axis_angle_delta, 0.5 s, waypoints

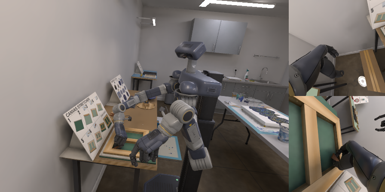R 446 248 25, 30 31 -90, -71 70 0, 5, tips 15 33 125, 16 62 125, 7 44 65, -10 42 57, -22 41 52. L 270 553 212, 1 0 -100, -92 -39 -1, 58, tips 15 -10 125, 23 -83 125, 7 -83 125, -10 -40 66, -22 -39 59. Base. Camera 274 1039 626, 4 -95 -31, -99 -7 9

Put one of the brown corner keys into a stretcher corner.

right position: 0.4 0.4 0.0; rotation: 0.17 -0.97 -0.18 0.1; gripper: 0.0; thumb: 0.1 0.8 -0.2; index: 0.1 -0.7 -0.2; middle: 0.0 0.0 0.0; ring: 0.0 -0.1 0.1; little: 0.0 0.0 0.0
left position: 0.0 0.0 0.0; rotation: 0.56 -0.83 0.01 0.1; gripper: 5.9; thumb: 0.0 0.0 0.0; index: 0.0 0.0 0.0; middle: 0.0 0.0 0.0; ring: 0.0 0.0 0.0; little: 0.0 0.0 0.0
base: 0.0 0.0 0.0
